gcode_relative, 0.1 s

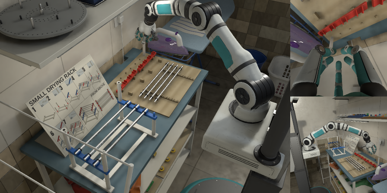R 768 -374 1039, 35 -20 -91, 93 15 33, 32, tips 0 -24 146, 22 -8 146, 14 20 146, -14 19 146, -23 -7 147. Base. Camera -2 918 1921, 38 -64 -67, -86 -51 0

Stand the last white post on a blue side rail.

G91 G1 X7.9 Y-15.3 Z-6.8 A-0.2 B-0.2 C-0.5 S31.8
